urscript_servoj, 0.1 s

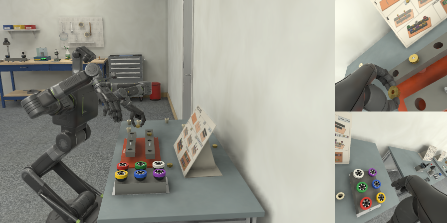R joints 132 71 -94 101 -104 97 -128, 474 -432 320, 0 0 -100, 88 -47 -1, 96, tips 15 -12 123, 21 106 124, 4 106 125, -13 107 122, -28 104 102. L joints 96 24 -88 129 61 -113 120, 395 69 117, 0 0 -100, -92 -39 0, 22, tips 16 -29 124, 23 -67 125, 6 -65 125, -10 -42 56, -22 -42 50. Torso joints 226. Base. Camera 1093 -1653 706, -27 93 -26, 96 28 -1
servoj([2.3088, 1.2417, -1.6419, 1.7602, -1.8090, 1.6844, -2.2293]) # right
rq_move(0) # right
set_thumb([0.015, -0.012, 0.123]) # right
set_index([0.021, 0.106, 0.124]) # right
set_middle([0.004, 0.106, 0.125]) # right
set_ring([-0.013, 0.107, 0.122]) # right
set_little([-0.028, 0.104, 0.102]) # right
servoj([1.6796, 0.4271, -1.5289, 2.2447, 1.0572, -1.9736, 2.1006]) # left
rq_move(195) # left
set_thumb([0.016, -0.029, 0.124]) # left
set_index([0.023, -0.067, 0.125]) # left
set_middle([0.006, -0.065, 0.125]) # left
set_ring([-0.010, -0.042, 0.056]) # left
set_little([-0.022, -0.042, 0.050]) # left
set_torso([0.226])
set_base([0.000, 0.000, 0.0000])

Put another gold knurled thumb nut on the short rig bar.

servoj([2.3090, 1.2420, -1.6416, 1.7618, -1.8084, 1.6846, -2.2281]) # right
servoj([1.7322, 0.2806, -1.5806, 2.1224, 1.1653, -2.0167, 2.3117]) # left
rq_move(235) # left
set_thumb([0.017, -0.044, 0.120]) # left
set_index([0.023, -0.060, 0.123]) # left
set_middle([0.006, -0.057, 0.122]) # left
set_base([0.000, 0.000, 0.0001])
